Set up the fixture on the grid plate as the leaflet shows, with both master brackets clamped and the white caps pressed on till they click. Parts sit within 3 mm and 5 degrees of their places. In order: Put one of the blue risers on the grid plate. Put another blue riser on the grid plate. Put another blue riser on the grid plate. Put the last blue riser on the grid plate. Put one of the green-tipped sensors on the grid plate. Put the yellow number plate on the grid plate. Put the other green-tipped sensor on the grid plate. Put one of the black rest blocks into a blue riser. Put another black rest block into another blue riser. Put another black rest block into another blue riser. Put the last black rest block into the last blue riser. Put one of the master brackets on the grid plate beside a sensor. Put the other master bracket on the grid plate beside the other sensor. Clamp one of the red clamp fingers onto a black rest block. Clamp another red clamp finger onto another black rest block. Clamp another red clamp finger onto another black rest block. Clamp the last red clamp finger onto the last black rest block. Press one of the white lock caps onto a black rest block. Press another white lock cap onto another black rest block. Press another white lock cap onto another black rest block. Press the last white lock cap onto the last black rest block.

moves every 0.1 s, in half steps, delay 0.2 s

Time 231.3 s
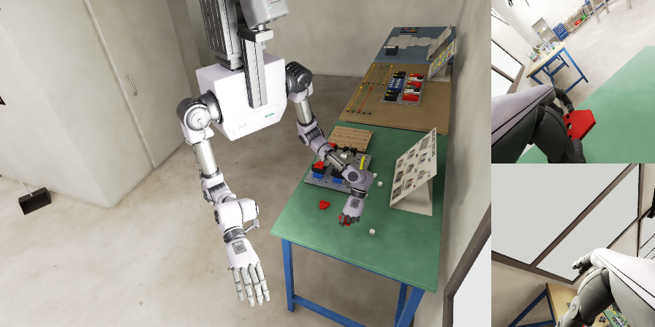C536 R476686357509584446536447423096t515488623i526605624m505606625r484606622l460602603e439694469 L580765477501600500562499578029t514483610i524423610m505455563r488457556l472460551e551689553

L516464593501536502500
L518474595500536502500
L517482597500536502500
L517488597501536502500
L519494597502536500500
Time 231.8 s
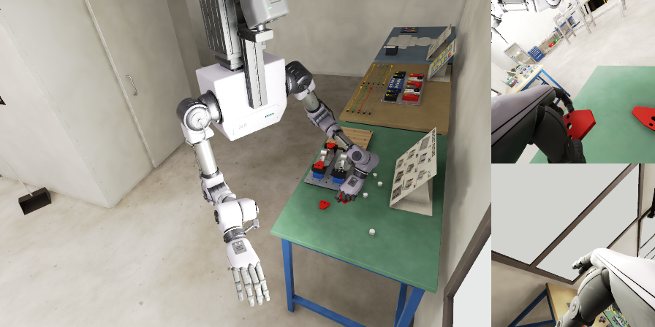C536 R476686357509584446536447423096t515488623i526605624m505606625r484606622l460602603e439694469 L584754500501600500585499552029t515483610i524423610m505455563r488457556l472460551e567675573

L518496601502536500500
L517498599500534502500
L517502599500536502500
L519504599502536500500
L516506601502538500500
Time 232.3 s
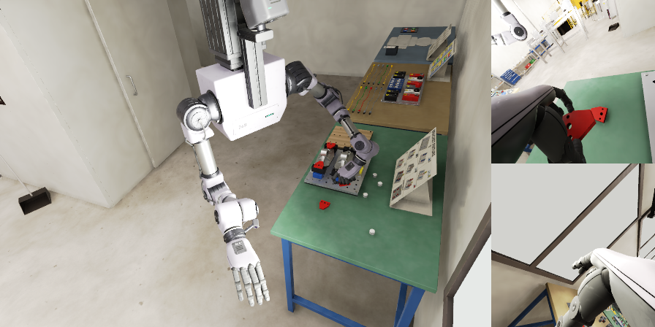C536 R476686357509584446536447423096t515488623i526605624m505606625r484606622l460602603e439694469 L588752527500600500598500522029t515483610i524423610m505455563r488457556l472460551e579657584

L516506601502536500500
L517510597500536500500
L518514595500536500500
L514518586502534500500
L509522570502528500500
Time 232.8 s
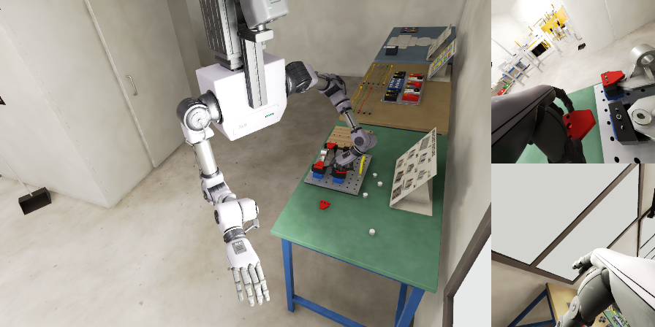C536 R476686357509584446536447423096t515488623i526605624m505606625r484606622l460602603e439694469 L593754553500600500599500488029t515483610i524423610m505455563r488457556l472460551e583646589

L508528551500522498500
L506532532500518498500
L502526517502512500500
hold
L502502500
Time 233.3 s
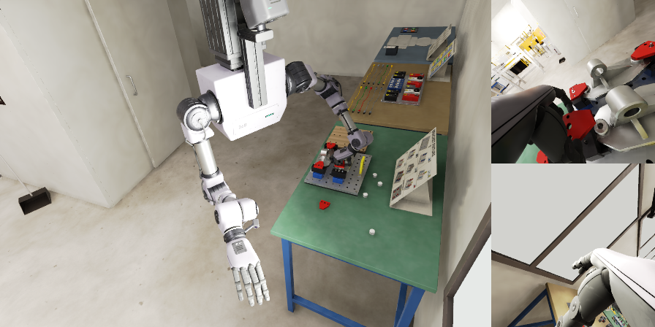C536 R476686357508584446536447423096t515488623i526605624m505606625r484606622l460602603e439694469 L596760570500600500593500464029t515483610i524423610m505455563r488457556l472460551e577651590

L502500499500500498500
hold
hold
L500510498500498500500
L500520498500496502500
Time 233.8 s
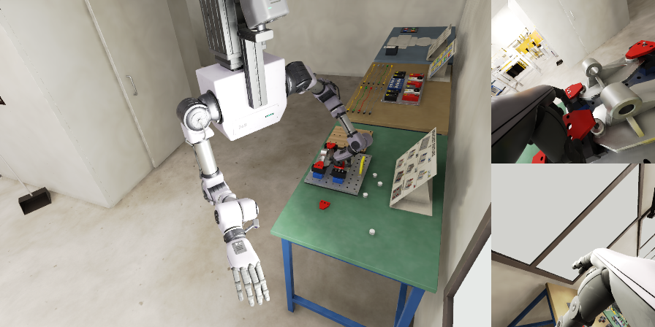C536 R476686357508584446536447423096t515488623i526605624m505606625r484606622l460602603e439694469 L596762571500600500593500462029t515483610i524423610m505455563r488457556l472460551e576653590

L499526498500496502500
L500524500
L500524500
L500522500
hold
